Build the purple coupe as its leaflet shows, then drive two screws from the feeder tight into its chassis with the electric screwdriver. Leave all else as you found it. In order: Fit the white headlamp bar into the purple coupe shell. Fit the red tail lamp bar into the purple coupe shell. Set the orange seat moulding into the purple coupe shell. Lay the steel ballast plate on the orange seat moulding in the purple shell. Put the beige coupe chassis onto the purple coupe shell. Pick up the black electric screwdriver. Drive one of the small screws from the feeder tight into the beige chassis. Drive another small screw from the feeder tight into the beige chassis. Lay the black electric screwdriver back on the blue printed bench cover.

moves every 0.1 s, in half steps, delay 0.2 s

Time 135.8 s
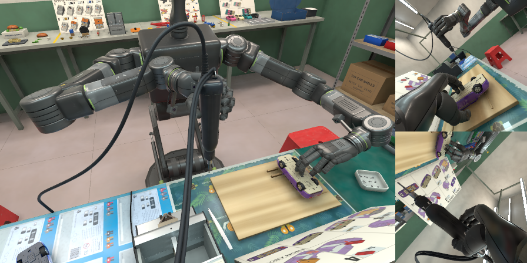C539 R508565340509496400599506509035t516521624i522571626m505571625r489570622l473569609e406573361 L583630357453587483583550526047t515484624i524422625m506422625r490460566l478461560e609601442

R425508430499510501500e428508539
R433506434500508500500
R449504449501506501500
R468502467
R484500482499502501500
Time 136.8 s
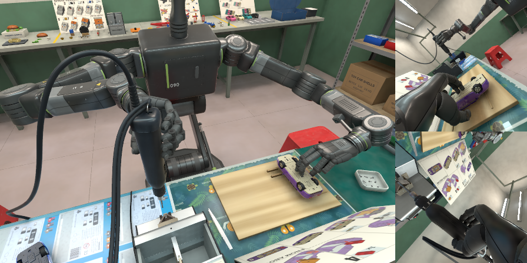C539 R481567316497496400600507497035t516521624i522571626m504571625r489570622l473569609e382576374 L583630357453587483583550526047t515484624i524422625m506422625r490460566l478461560e609601442

hold
hold
R504496501 Lm499515499
hold
hold
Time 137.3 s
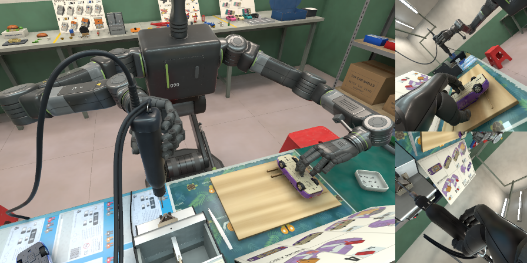C539 R481567316497496400600507497035t516521624i522571626m504571625r489570622l473569609e382576374 L583630357453587483583550526048t515484624i524422625m507422625r490460566l478461560e609601442

hold
Rt497537487i498480494m501491497r500497499l500497499 Lm500514498
hold
hold
hold
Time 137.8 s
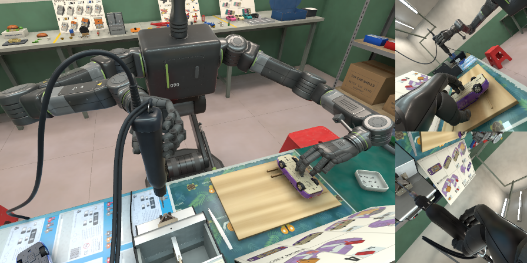C539 R481567316497496400600507497035t516521624i521571626m504571625r488570622l473569609e383576373 L583630357453587483583550526048t515484624i524422625m506422625r490460566l478461560e609601442

hold
R503502497 Lm499514499
R505506491
R505508491
R504506496
R504504498 Lm500513499
